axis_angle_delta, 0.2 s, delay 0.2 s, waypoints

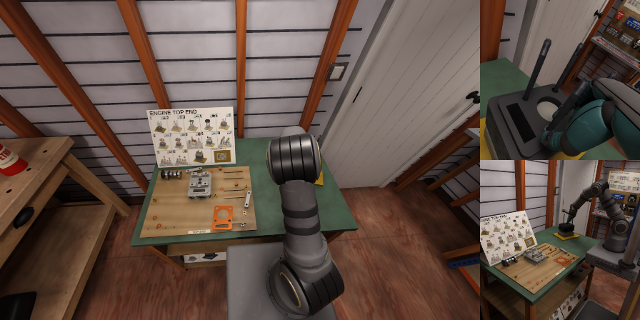R 543 -171 152, 34 2 -94, 21 -98 6, 10, tips 13 24 104, 13 55 105, 6 38 60. Base. Camera 17 154 744, 65 -4 -76, -6 -100 0

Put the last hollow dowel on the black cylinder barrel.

position: -0.8 -0.1 3.0; gripper: 1.0; thumb: 0.0 0.0 0.0; index: 0.0 -0.1 0.0; middle: 0.0 0.0 0.1
base: 0.0 0.1 0.0
